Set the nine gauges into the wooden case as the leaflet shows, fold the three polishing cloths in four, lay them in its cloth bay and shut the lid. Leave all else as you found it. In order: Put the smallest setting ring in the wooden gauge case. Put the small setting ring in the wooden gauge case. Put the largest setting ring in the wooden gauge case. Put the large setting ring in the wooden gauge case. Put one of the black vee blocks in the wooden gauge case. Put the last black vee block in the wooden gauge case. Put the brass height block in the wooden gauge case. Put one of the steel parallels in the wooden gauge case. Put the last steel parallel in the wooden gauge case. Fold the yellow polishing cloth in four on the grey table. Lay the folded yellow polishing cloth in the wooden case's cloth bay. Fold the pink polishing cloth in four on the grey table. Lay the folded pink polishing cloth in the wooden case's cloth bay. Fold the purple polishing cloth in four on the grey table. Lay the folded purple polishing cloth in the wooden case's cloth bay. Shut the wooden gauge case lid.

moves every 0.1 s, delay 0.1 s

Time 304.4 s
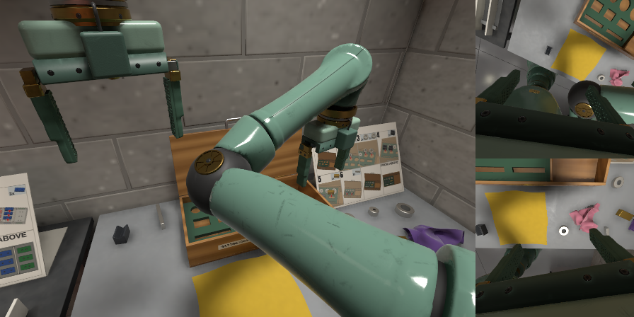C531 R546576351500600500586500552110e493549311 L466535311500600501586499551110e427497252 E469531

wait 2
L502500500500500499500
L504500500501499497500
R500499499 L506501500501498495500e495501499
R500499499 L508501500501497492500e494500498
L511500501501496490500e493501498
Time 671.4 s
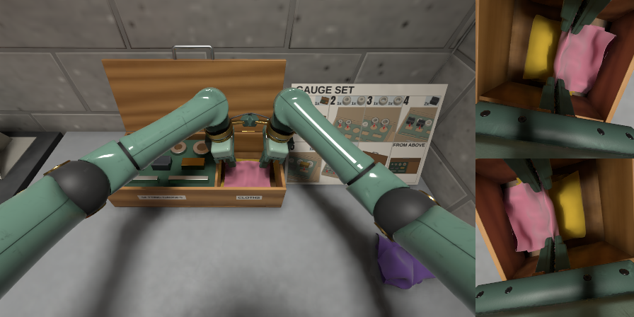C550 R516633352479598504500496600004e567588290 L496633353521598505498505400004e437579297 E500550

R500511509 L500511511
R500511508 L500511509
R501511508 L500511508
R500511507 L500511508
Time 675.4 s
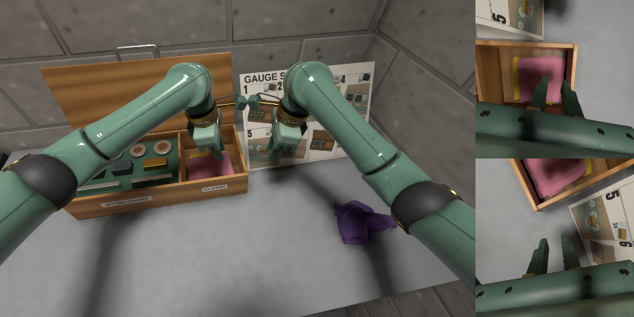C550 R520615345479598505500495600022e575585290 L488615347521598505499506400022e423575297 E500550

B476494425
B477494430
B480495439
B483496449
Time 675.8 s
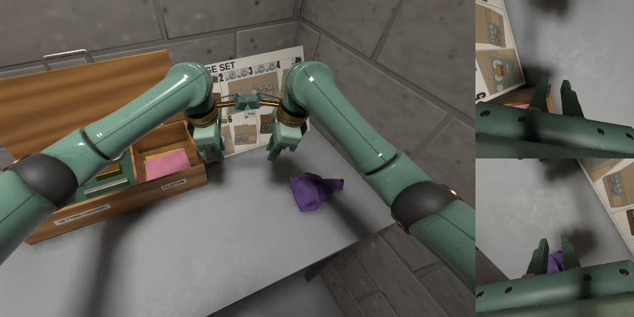C550 R519615345479598505500495600022e576585288 L488615347521598505499506400022e425575298 E500550

B488497463
B493498477
hold
hold
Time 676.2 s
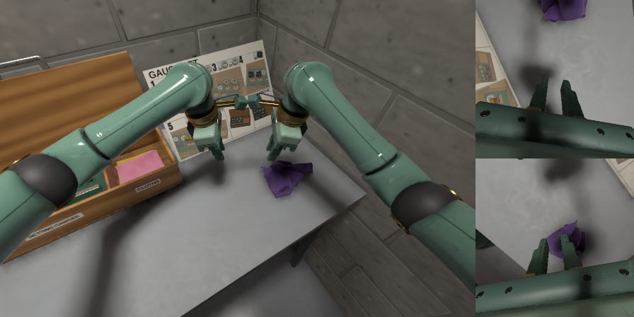C550 R519615345479598505500495600022e575585290 L488615347521598506499506400022e423575297 E500550

hold
hold
hold
hold
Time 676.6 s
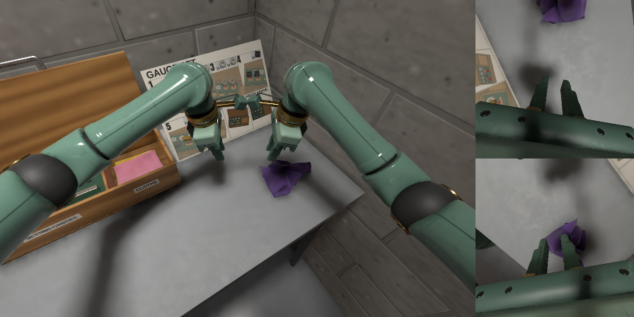C550 R520615345479598505500495600022e575585290 L488615347521598505499506400022e423575297 E500550

hold
R510502503501495494510 L507504495501494495510
R520504507502490488500 L515509491501488491500
R525505510503489486500 L518512489502486489500
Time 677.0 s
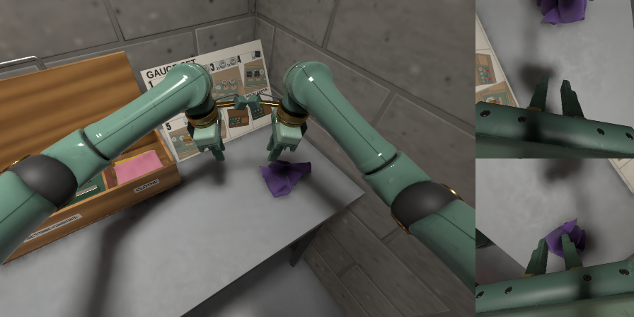C550 R522615346485599505495494600032e575584291 L490616346525597507505506400032e422578295 E500550

R525505510503489485500 L518512489502486489500
R525505510503488485500 L518512489502485488500
R525505510503488485500 L518512489501485488500
R524505509503488486500 L518511490501486489500
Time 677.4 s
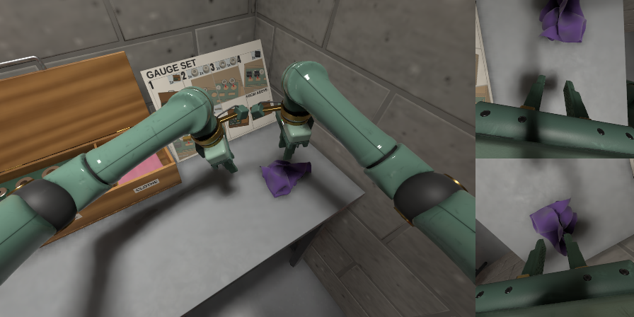C550 R534618351507599509475493597032e576581293 L499622341539591517529506405032e421587289 E500550

R524505510503488485500 L518511490502486489500
R524504511503488485500 L518511490502486488500
R524504511504488485500 L516510490502486489500
R524504511504488485500 L510506493501491493500
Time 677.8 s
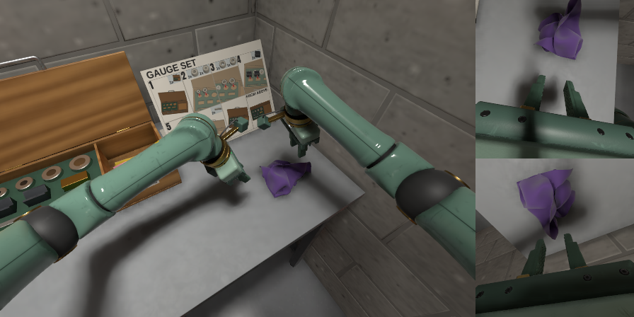C550 R543620355524596514459496591032e576581293 L505626338547584527547502412032e421596281 E500550

R523504510503489486500
R515502506502493491500 L500500500
R505500502
hold
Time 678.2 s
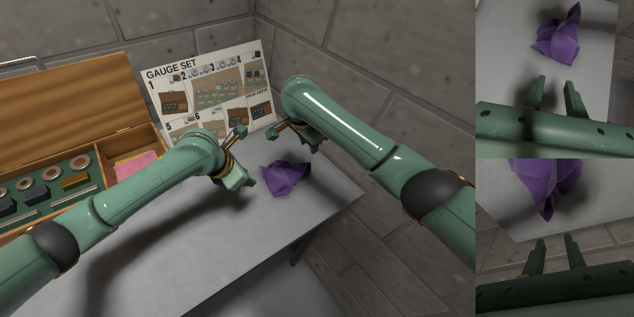C550 R550621359536591522448501585032e578581292 L507628337549582530551500414032e421597280 E500550

hold
R499497496500503502500 L501501503505505501496
R498495493499505504500 L502502506509510503500
R497494491499506505500e500503498 L502503507510513503500
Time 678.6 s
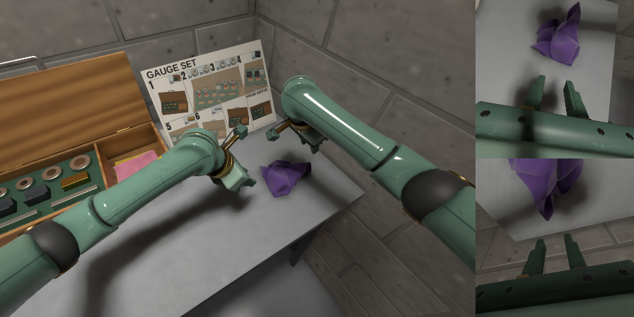C550 R550621358535591521450500587032e578581292 L507628338550581531547505412028e421597280 E500550

R497494491499506505500e500503498 L502502507511513503500
R497494491498506504500 L502502507511513503500
R497494491498506504500 L502503507511513503500
R497493492499506505500 L502503507511513503500
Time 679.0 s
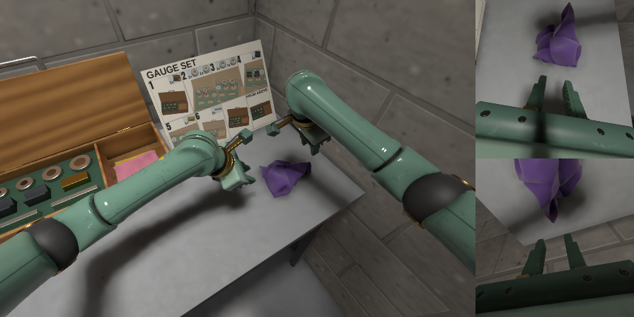C550 R549618355531594516457498590032e579581292 L508629341552578534529520407028e421596281 E500550

R497493491499506505500e508494502 L502502507511513503500
R498493491498506504500e510491503 L502502507510512503500
R497493491498506504500e509490503 L503502507510512503500
R497493492498506505500e510490502 L503502507511513503500
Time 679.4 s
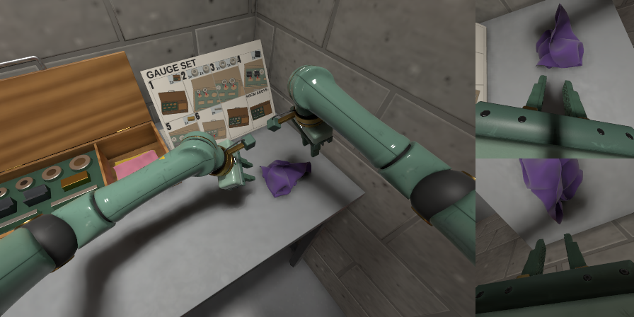C550 R547615350525596512467497594032e582578292 L509631344555575535508537408028e420595282 E500550

R497493492499506505500e510489502 L503502507511513503500
R497494492499506504500e510489502 L502503506510512503500
R497494491498506504500e510490502 L502502506510512503500
R497493491498506505500e509492501 L502502507511513503500
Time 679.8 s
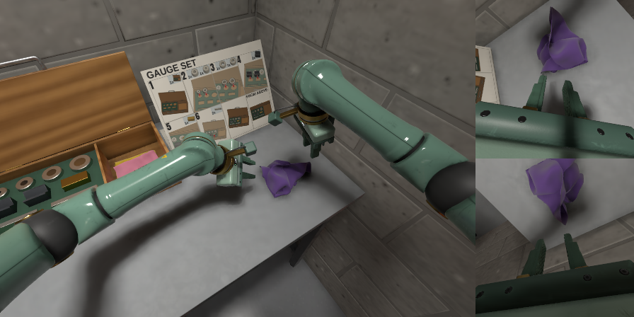C550 R546613348521597509474497596032e587574293 L510632347558573536492549413028e420593283 E500550

R497493492499505505500 L502502507511513503500
R497493492499505505500 L502502507511513503500
R497493491498506504500 L502502506510513503500
R497493491498506504500 L503502506510512503500
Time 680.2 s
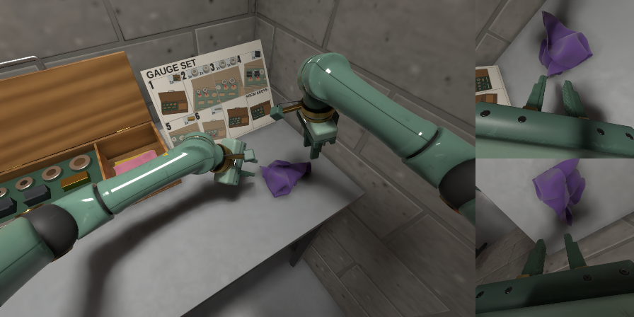C550 R545610344514599505482497598032e590572293 L511633350562570536474561426028e420591285 E500550

R497493492499506505500 L502503507511512503500
R497493492499506505500 L502502507511513503500
R497493492499506505500 L503503506510513503500
R497493492498506505500 L504506506510512503500
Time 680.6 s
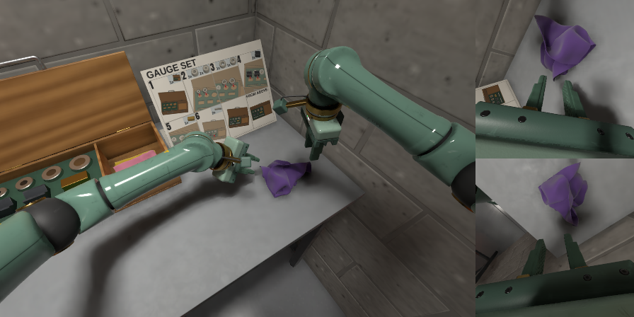C550 R544608341508600503491498600032e593570292 L512634353566567534459570442028e422590287 E500550

R497493492498506504500 L504509507510511503500
R497493492499505504500 L504510507510511503500
R497494492499505504500 L505511506510512503500
R498496495499503503500 L505511506510512503500
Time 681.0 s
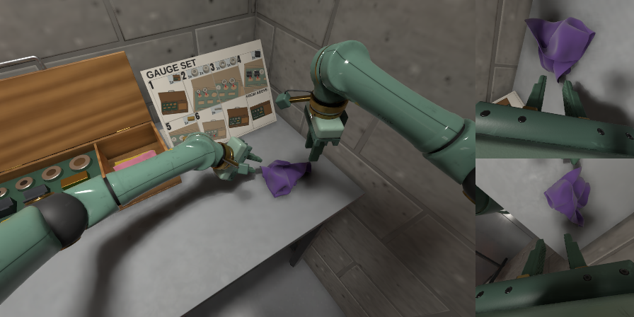C550 R543605337502600501499499600032e596568291 L514638356568565532447575460028e426589288 E500550

R499498498 L505510506509511502500
L502506505506507501500
hold
hold
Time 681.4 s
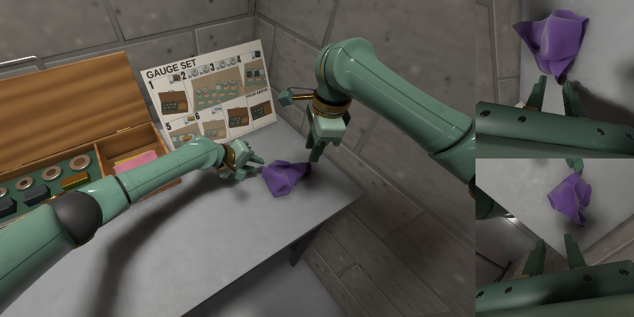C550 R542604337500600500501500600032e596568291 L516641358571564530441577476028e429590289 E500550

hold
L504504502
L508509504
L511510504
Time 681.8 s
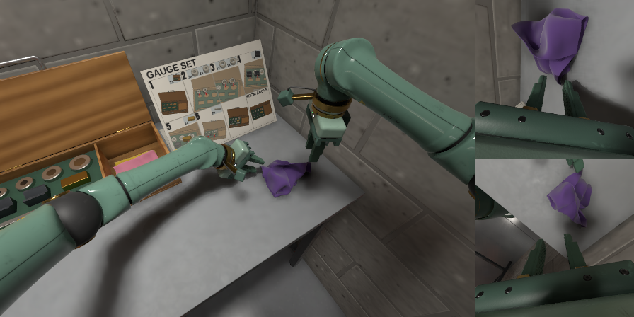C550 R542604337500600500501500600032e596568291 L517643359571564530441577476028e433590289 E500550

L510509504500500501496
L508507504
L507505503
L506504502
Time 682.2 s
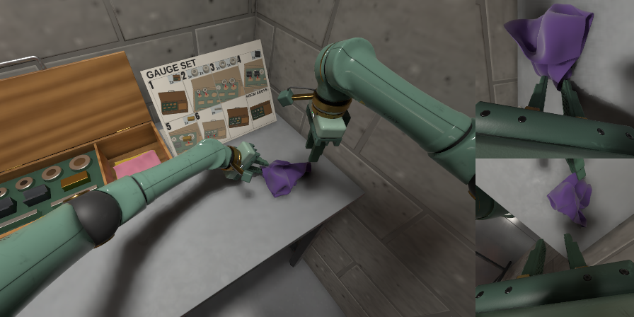C550 R542604337500600500501500600032e596568291 L521646360571564530440577476024e440590289 E500550

L505503502
hold
L501500501
hold
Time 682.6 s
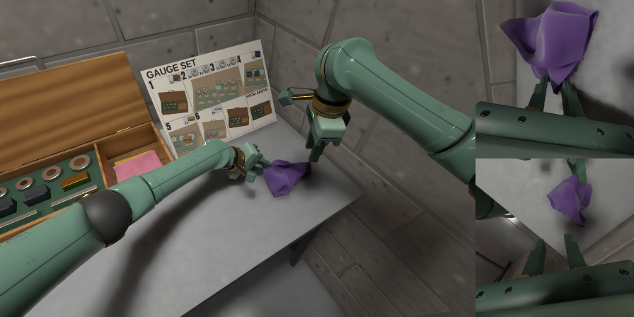C550 R542604337500600500501500600032e596568291 L523648361570564530440576476024e442589289 E500550

L500500500500499499490
L500500499500499500490
L500500499500500500493
L500499500500500500493
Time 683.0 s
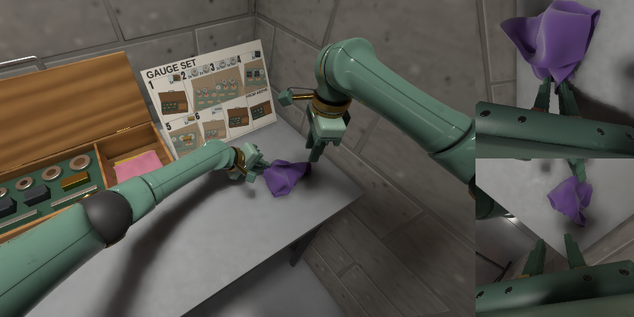C550 R542604337500600500501500600032e596568291 L523648361570564530441577475014e442590289 E500550

hold
L500499499500500500495
hold
hold
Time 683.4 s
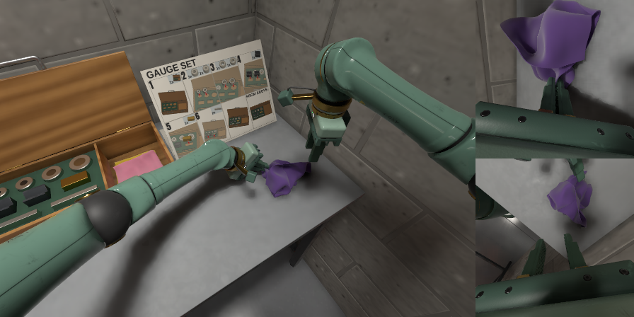C550 R542604337500600500501500600032e596568291 L523648361570564530441577475002e442590289 E500550

hold
hold
L495490496
L490480492
L486475490
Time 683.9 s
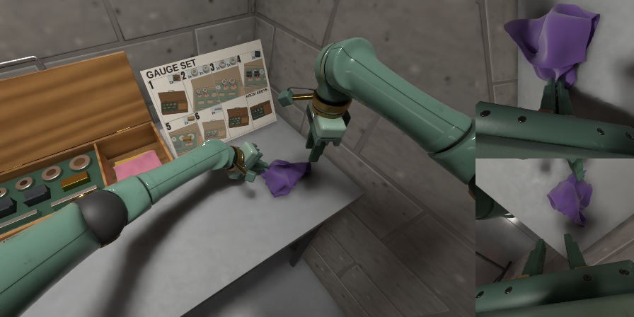C550 R542604337500600500501500600032e596568291 L521644360570564531441577475002e436589290 E500550

L487474489
L488473489
L488472489500500501500
L486471488499497506500
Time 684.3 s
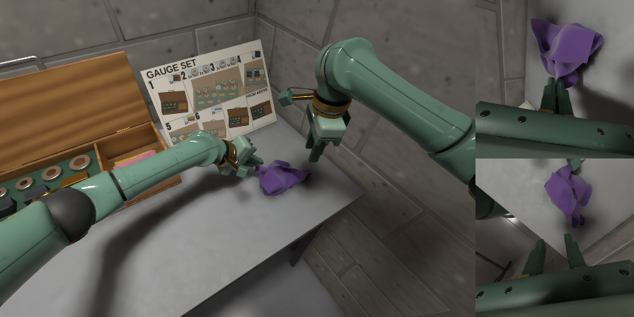C550 R542604337500600500501500600032e596568291 L515633356570565531440576475002e424587290 E500550

L484470488499494511500
L483468489499492514500
L483467490499491514500
L482466489499490515500
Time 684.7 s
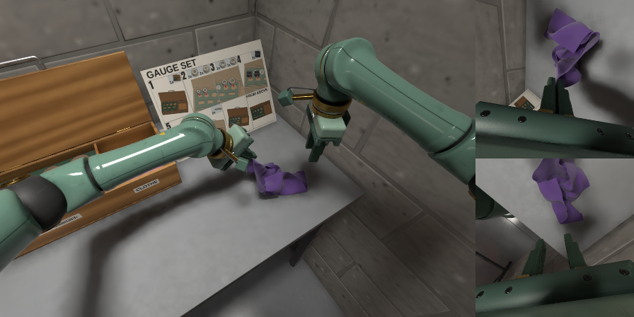C550 R542604337500600500501500600032e596568291 L509620351554575537432565468002e417580293 E500550

L481466489500490515500
L482465489500490515500
L482465489499490515500
L481465489498491516500
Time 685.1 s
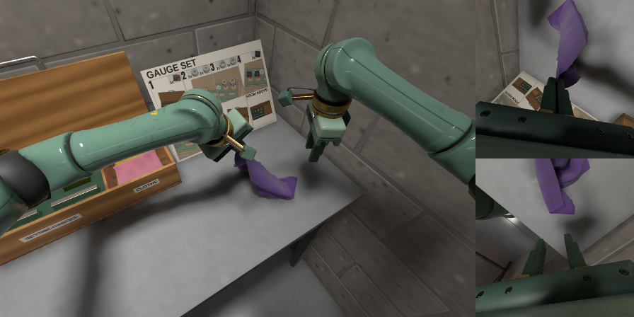C550 R542604337500600500501500600032e596568291 L501606346532584544425551457002e415569298 E500550

L481465489498491516500
L481465488499490515500
L480463487499490515500
L478463486499491516500
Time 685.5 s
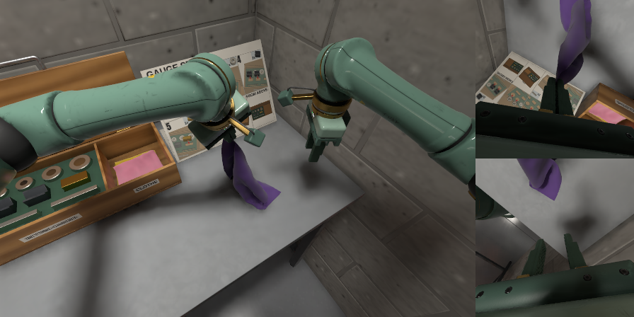C550 R542604337500600500501500600032e596568291 L493591342509589546423535446002e418553304 E500550

L477462484499490516500
L475460483498490516500
L474460482498490515500
L474460482499490515500
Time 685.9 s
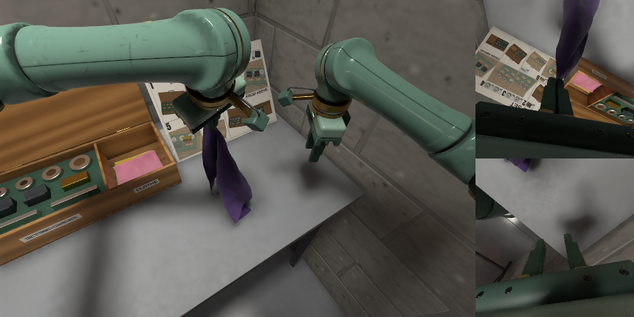C550 R542604337500600500501500600032e596568291 L483575335484588544425518436002e420530304 E500550

L474460482499490515500
L475459482498490515500
L477461482498490514500
L485474488499493510500
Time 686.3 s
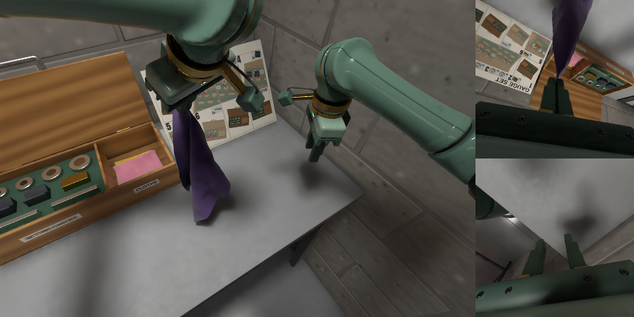C550 R542604337500600500501500600032e596568291 L473559328461583540432503426002e423506298 E500550

L494489495
R500500500
hold
hold
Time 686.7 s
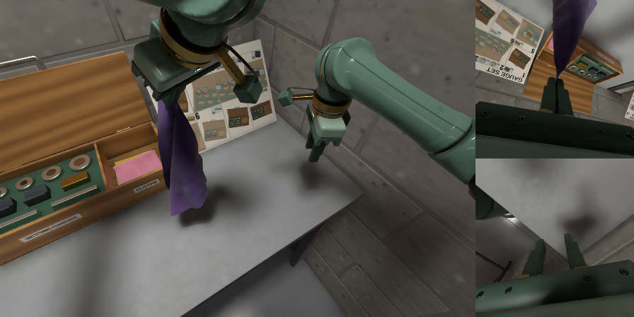C550 R542605337500600500501500600032e596568291 L472556326457582538434501425002e424502296 E500550

hold
B499500502
B498502510
B495505524
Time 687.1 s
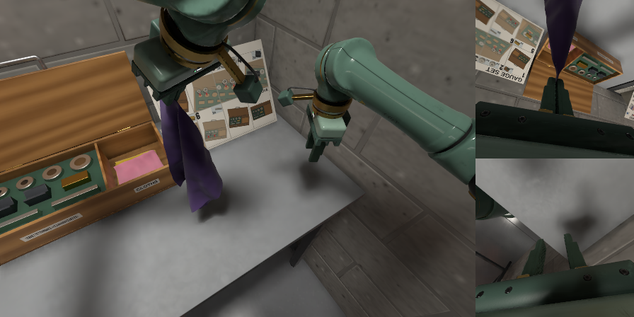C550 R542605337500600500501500600032e596568291 L472556326457582538434500425002e423502296 E500550

B492508539
B490510551
B488512562
B485513570
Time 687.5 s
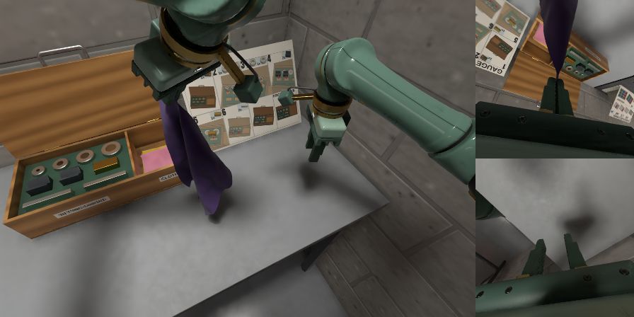C550 R542605337500600500501500600032e596568291 L472556327457582538434501425002e424502296 E500550

B484514575
B484514577
B484514577
B485513571
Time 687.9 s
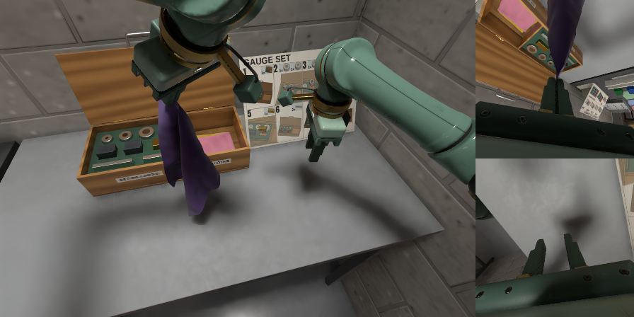C550 R542604337500600500501500600032e596568291 L472556327457582538434501425002e424502296 E500550

B487513565
B489511554
B492508541
B495505527
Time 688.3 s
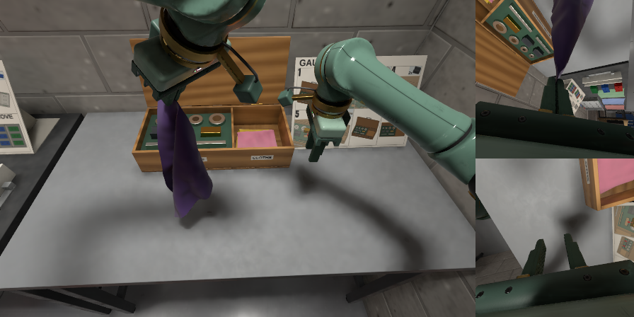C550 R543604337501600500501500600032e597568292 L472556327457582538434501425002e424502296 E500550

B497503513
hold
hold
hold
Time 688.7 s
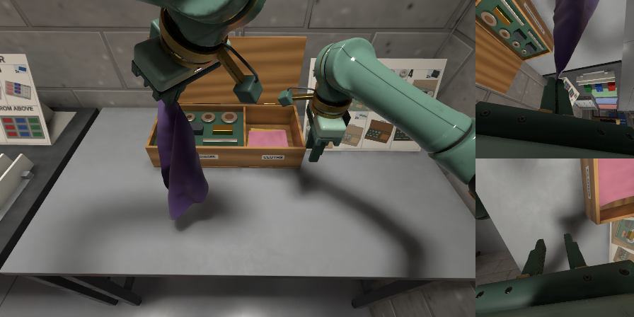C550 R542604337500600500501500600032e596568291 L472556327457582538434500425002e424502296 E500550

hold
hold
hold
hold
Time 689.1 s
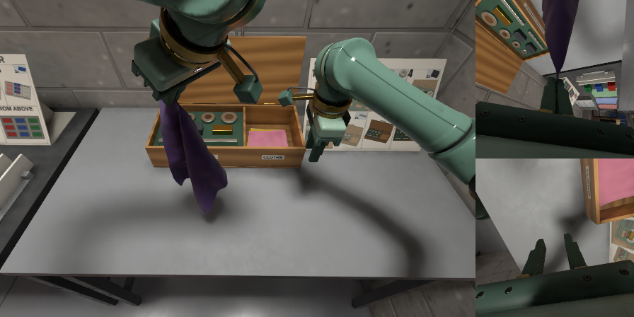C550 R542604337500600500501500600032e596568291 L472556327457582538434501425002e424502296 E500550

hold
hold
hold
hold
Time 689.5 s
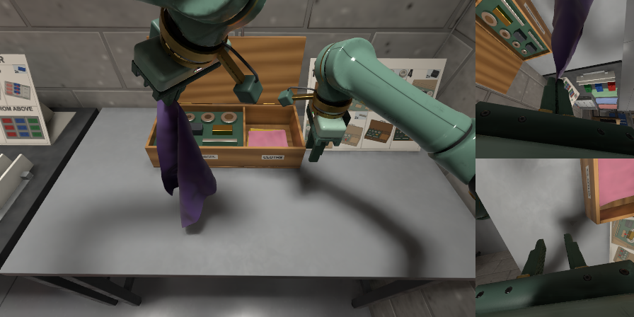C550 R542604337500600500501500600032e596568291 L472556327457582538434501425002e424502296 E500550

hold
hold
hold
hold
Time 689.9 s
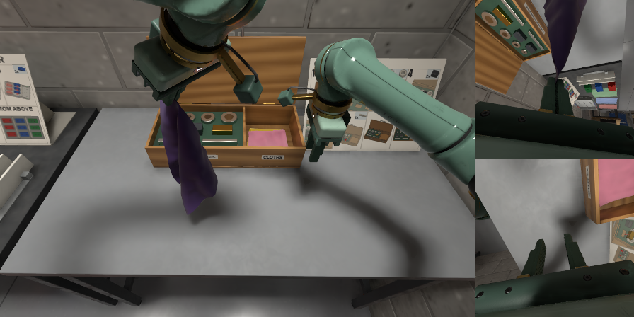C550 R542604337500600500501500600032e596568291 L472556327457582538434501425002e424502296 E500550

hold
hold
hold
hold
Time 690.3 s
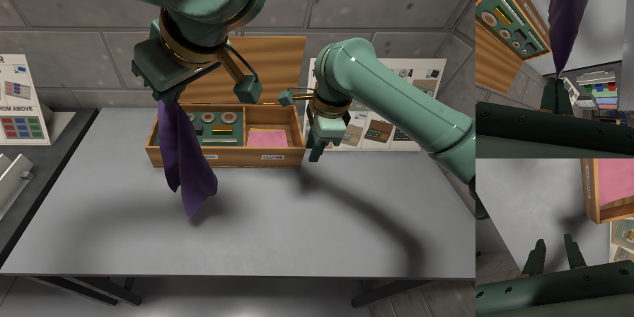C550 R542604337500600500501500600032e596568291 L472556327457582538434501425002e424502296 E500550

hold
hold
hold
hold
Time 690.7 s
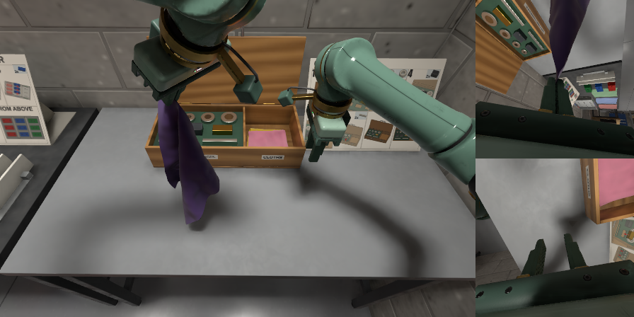C550 R542604337500600500501500600032e596568291 L472556327457582538434501425002e424502296 E500550

hold
hold
hold
hold
